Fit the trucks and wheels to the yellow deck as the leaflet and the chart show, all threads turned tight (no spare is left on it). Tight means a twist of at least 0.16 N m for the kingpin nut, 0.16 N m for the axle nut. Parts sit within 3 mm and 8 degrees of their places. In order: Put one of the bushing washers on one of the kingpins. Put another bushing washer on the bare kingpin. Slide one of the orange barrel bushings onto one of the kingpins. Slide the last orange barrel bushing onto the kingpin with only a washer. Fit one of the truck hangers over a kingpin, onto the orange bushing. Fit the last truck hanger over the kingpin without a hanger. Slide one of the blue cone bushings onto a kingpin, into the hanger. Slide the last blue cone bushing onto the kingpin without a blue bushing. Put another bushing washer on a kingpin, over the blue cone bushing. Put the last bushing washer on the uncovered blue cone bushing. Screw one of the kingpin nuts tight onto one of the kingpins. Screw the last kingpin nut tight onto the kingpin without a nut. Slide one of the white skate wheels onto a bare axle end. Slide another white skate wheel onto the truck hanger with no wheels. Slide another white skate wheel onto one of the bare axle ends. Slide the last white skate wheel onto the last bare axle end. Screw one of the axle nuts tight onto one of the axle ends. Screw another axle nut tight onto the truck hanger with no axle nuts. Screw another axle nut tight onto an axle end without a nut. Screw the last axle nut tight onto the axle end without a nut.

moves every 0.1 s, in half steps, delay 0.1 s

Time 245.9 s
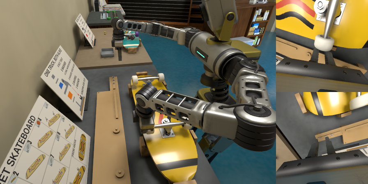C534 R469612512501600500507500400024e527574551 L503631377495596528515529405019e562568318

R496512502489560502500 L490472493503500499500
R495516504484578501500 L488462489
R495518504481588499500 L489446488
R494518505479592495500 L490430490
R494518505477594491500 L493432493
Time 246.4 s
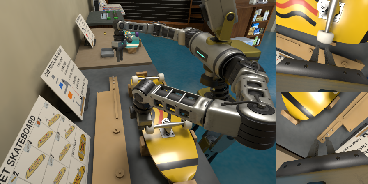C534 R468615513496599490452489413024e531577554 L500622376495595530515530406019e562566318

R494518505476596488500e523502516 L496446495
R494518505476594486500e521498515 L499468497
R495518504475592483500 L498488499
R495520504475592480500
R493518503473592479500
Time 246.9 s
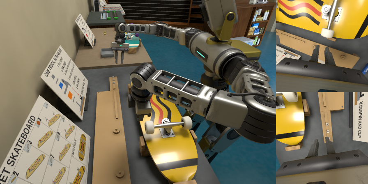C534 R466620514491596473402487484024e536578558 L499611374495595530515530406019e562562318

R494518505471590475500
R494516505471588472500
R494518505468588468500
R495518504468586466500
R494518505467584463500
